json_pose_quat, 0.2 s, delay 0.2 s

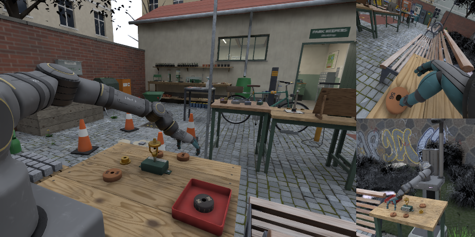R 635 -90 56, 43 0 -90, -6 -100 -2, 70, tips 12 -2 104, 18 80 105, 4 81 106. Base. Camera 0 -298 361, 90 36 -25, 38 -92 2
{"arm": {"position": [0.635, -0.090, 0.056], "rotation": [0.006, -0.975, 0.031, -0.221], "gripper": 0.070, "thumb": [0.012, -0.002, 0.104], "index": [0.018, 0.080, 0.105], "middle": [0.004, 0.081, 0.106]}, "base": [0.000, 0.000, 0.000]}

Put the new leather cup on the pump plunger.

{"arm": {"position": [0.650, -0.061, 0.057], "rotation": [-0.040, -0.957, 0.180, -0.225], "thumb": [0.013, -0.002, 0.104]}}
